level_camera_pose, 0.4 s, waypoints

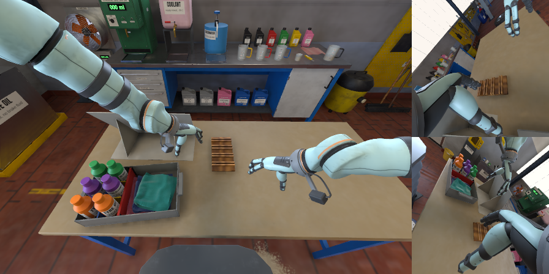R 182 431 235, 0 100 0, -81 0 59, 81, tips 12 -10 103, 18 89 104, 3 89 106. L -56 412 347, -1 100 0, -78 0 -63, 81, tips 12 10 103, 18 -86 105, 3 -89 106. Base. Head 0 45. Camera 1502, 0 72 69, 100 0 0
R545608309500600500419500559081t500500500i500500500m500500500 L486603337499600500422500437081t500500500i500500500m500500500 B500500500 E500500

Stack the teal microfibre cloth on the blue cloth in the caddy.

done
